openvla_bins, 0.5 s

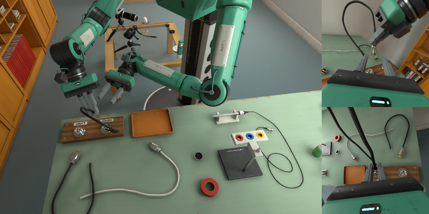R -238 15 718, 30 90 31, -95 32 0, 14. L -208 -34 794, -43 77 -47, -90 -34 26, 46. Camera 731, 0 -65 -76

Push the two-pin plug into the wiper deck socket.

132 130 139 103 95 86 0 143 86 166 151 157 143 106
